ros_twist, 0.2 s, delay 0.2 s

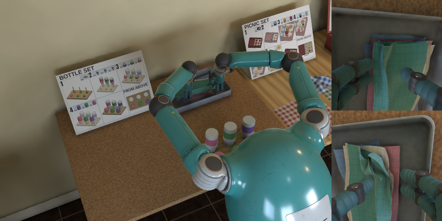R 648 -125 61, 34 -3 -94, -94 4 -34, 36, tips 0 -27 145, 12 26 146, -12 26 146. L 674 36 61, 34 -2 -94, 94 -6 34, 36, tips 0 27 146, 12 -25 146, -12 -26 147. Base. Camera -557 645 1405, 63 -26 -73, -44 -90 -6

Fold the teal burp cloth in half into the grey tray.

right_twist: {linear: {x: 0.006, y: 0.000, z: 0.057}, angular: {x: 0.03, y: 0.20, z: -0.02}}
right_gripper: {position: 0.036}
right_thumb: {thumb_x: 0.000, thumb_y: 0.000, thumb_z: 0.000}
right_index: {index_x: 0.000, index_y: 0.000, index_z: 0.000}
right_middle: {middle_x: 0.000, middle_y: 0.000, middle_z: 0.000}
left_twist: {linear: {x: -0.017, y: 0.002, z: 0.056}, angular: {x: 0.02, y: 0.22, z: 0.00}}
left_gripper: {position: 0.037}
left_thumb: {thumb_x: 0.000, thumb_y: 0.000, thumb_z: 0.000}
left_index: {index_x: 0.000, index_y: 0.000, index_z: 0.000}
left_middle: {middle_x: 0.000, middle_y: 0.000, middle_z: 0.000}
cmd_vel: {linear: {x: 0.000, y: 0.000}, angular: {z: 0.00}}
